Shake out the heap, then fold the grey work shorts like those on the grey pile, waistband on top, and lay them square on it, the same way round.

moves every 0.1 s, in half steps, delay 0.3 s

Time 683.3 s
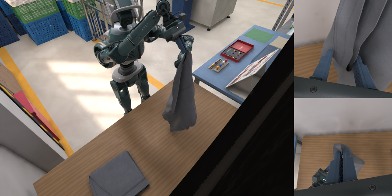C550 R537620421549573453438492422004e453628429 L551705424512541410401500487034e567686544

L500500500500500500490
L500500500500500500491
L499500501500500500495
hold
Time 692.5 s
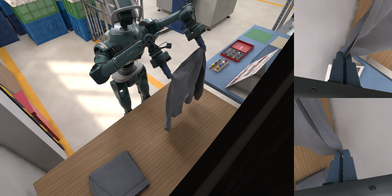C550 R521652411552570451551428452004e429645410 L577652470552570451449571548003e565636566

hold
hold
hold
hold
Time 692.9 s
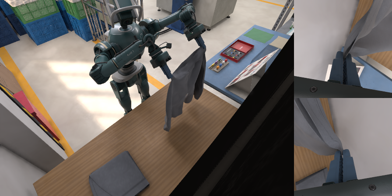C550 R521652411552570451551428452004e429645410 L577652470552570451449571548003e565636566

hold
hold
hold
hold
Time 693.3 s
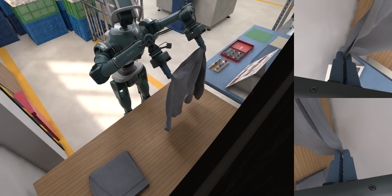C550 R521652411552570451551428452004e429645410 L577652470552570451449571548003e565636566

hold
hold
hold
hold
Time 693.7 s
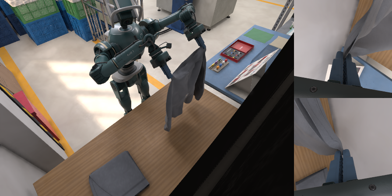C550 R521652411552570451551428452004e429645410 L577652470552570451449571548003e565636566

hold
hold
hold
hold
hold
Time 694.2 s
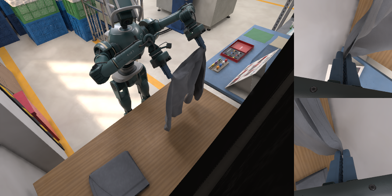C550 R521652411552570451551428452004e429645410 L577652470552570451449571548003e565636566

hold
hold
hold
hold
hold
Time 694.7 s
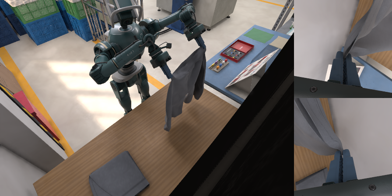C550 R521652411552570451551428452004e429645410 L577652470552570451449571548003e565636566

R496498496 L506498506
R492492491 L508492509499500499500
R493456493496500496500 L507456507496500496500
R497430497493500493500 L503430503493500493500
R497482503499500499500 L499480501499500499500
R499544501504500504500 L499544501504500504500e506510506
R502518496501500501500 L503518497501500501500
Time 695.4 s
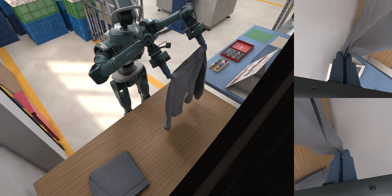C550 R520651410552569451550428452004e428644410 L578651471552569451450572548003e564636567

R503456497496500496500 L501454499496500496500
R496482504499500499500 L496482504499500499500
R496550504503500506500e493518493 L496550504504500504500
R501562499e492520491 L503560497
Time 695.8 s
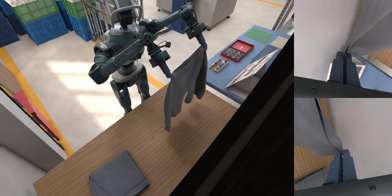C550 R520649409553569450550427453004e428644410 L579649471553569450450573548003e564636568

R503526497 L503524497
hold
hold
L500500500
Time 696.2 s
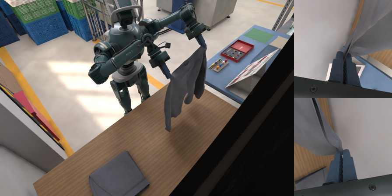C550 R520652410552569451550428452004e427645410 L578652471552570451450572548003e565637568

hold
L501500499
L501500499
L501500499
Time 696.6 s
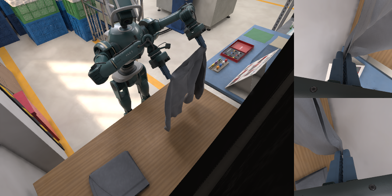C550 R520652410552569451550428452004e427645410 L578652472552569451450572548003e565637568

hold
hold
hold
R517502483497500497500 L517500483496500498500
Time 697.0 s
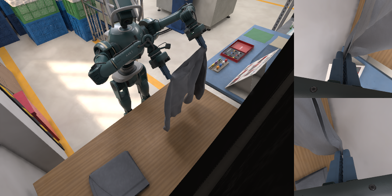C550 R520652410552570451550428452004e427645410 L578652471552570451450572548003e565637567

R533504465494500494500 L535502467493500496500
R544506456493500493500 L543504459493500493500
R542504457492500491500 L542504457493500493500
R541502459492500491500 L539500460493500493500e499504479
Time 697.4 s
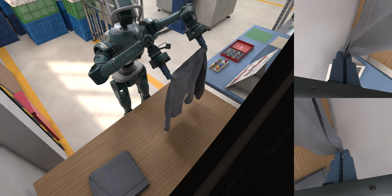C550 R521652409553569450550427453004e428645410 L580652470553569450450573547003e565638567

R539502460492500491500 L539500460492500491500e499502479
R541504459492500494500 L542500460492500491500
R541502459490500493500 L542502460492500491500
R541506461492500491500 L541506461492500491500
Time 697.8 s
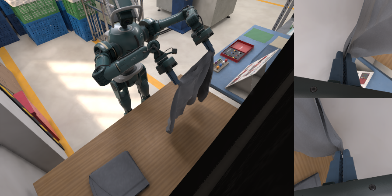C550 R530653400556563447546423456004e432648410 L589653461556564447453577544003e566639561

R538508461492500491500 L538508461492502491500
R538510461492500491500 L538508461492502491500
R538510461492500491500e518508505 L539508463492500491500
R538510461490500490500 L539510463490500493500
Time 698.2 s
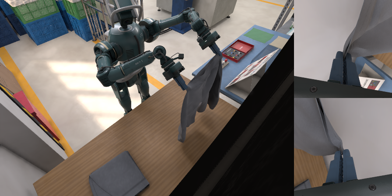C550 R540654391560557444542418460003e437650410 L598654453560557444458582540003e566641556

R536508463489500491500 L536508463490500493500
R536510463490500493500 L538508464492500491500e496508470
R539510463492500491500 L538508461492500491500
R538508461492500491500 L539508463490500490500
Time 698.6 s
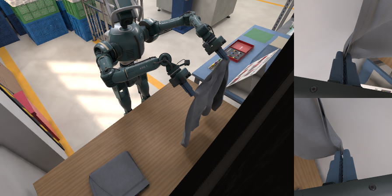C550 R548656383563550441536414465003e441652411 L606656444562551441463586535003e566645550

R536510463492500491500 L539508463490500490500
R536510463490500490500 L539508463492500491500
R535510464492502491500 L535508464492500494500
R525510474 L525510474493500496500
